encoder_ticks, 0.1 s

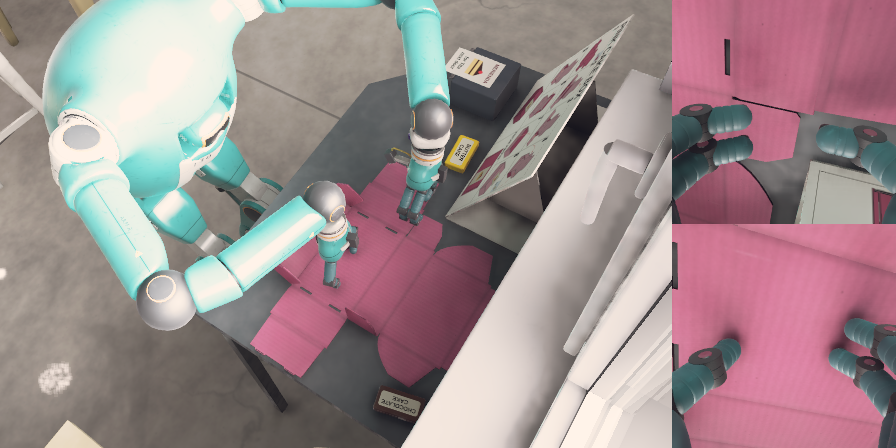R joints 105 53 -74 103 84 -85 -31, 504 -88 18, 2 1 -100, -25 97 0, 67, tips 0 -39 144, 12 49 145, -12 40 146. L joints 114 54 -85 86 101 -69 -34, 582 90 34, 1 -21 -98, -3 98 -21, 40, tips 0 29 129, 12 -28 131, -12 -28 131. Torso joints 342. Base. Camera 916 -529 1185, -35 38 -86, 84 53 -11
3247,2648,1209,3222,3006,1079,1700,67,0,-39,144,12,49,145,-12,40,146,3345,2668,1083,3021,3198,1260,1659,40,0,29,129,12,-28,131,-12,-28,131,342,0,0,2048

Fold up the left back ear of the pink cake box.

3231,2645,1197,3219,2995,1091,1694,75,0,-46,145,12,48,146,-12,44,146,3319,2656,1082,2991,3187,1277,1636,40,0,29,129,12,-28,131,-12,-28,131,342,0,0,2048
